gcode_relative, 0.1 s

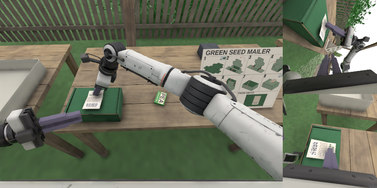R 508 219 896, -1 50 -86, 100 2 0, 0. L 348 231 959, 40 -89 -19, 43 0 90, 13. Base. Head 0 53. Camera 143 -1 1362, 61 0 -79, 0 -100 0

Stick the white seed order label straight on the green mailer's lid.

T2 G91 G1 X0.2 Y0.6 Z-0.4
